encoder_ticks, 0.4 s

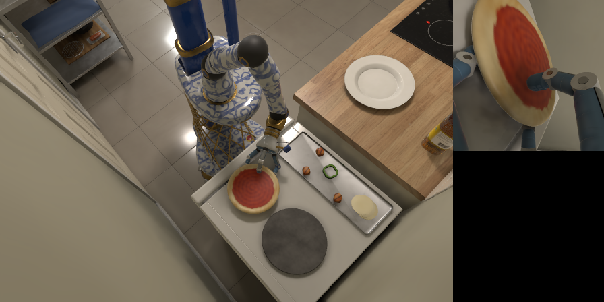R joints -14 37 10 133 74 -78 47, 513 -60 43, 62 -74 -26, -57 -65 50, 72, tips 0 -63 146, 6 4 134, -54 31 146. Torso joints 463. Base. Camera 869 -254 1135, -42 11 -90, 47 88 -11
1892,2469,2163,3565,2891,1165,2587,72,0,-63,146,6,4,134,-54,31,146,463,0,0,2048

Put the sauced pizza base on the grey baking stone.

1893,2462,2164,3566,2894,1167,2581,72,0,-63,147,-7,-4,126,-54,32,146,463,0,0,2048
